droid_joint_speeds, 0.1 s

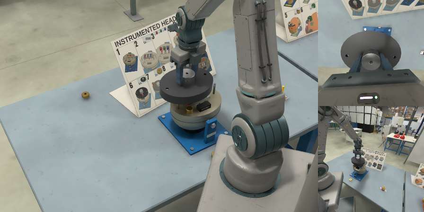R joints 48 16 -2 124 1 40 -16, 318 -297 237, 0 0 -100, -56 -83 0, 51. Torso joints 597. Base. Camera 82 771 1079, 22 -71 -66, -95 -30 1

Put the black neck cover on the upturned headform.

[0.23, 0.04, -0.08, 0.09, 0.04, -0.12, -0.34, 0.62, 0.000, 0.000, 0.000, 0.00]
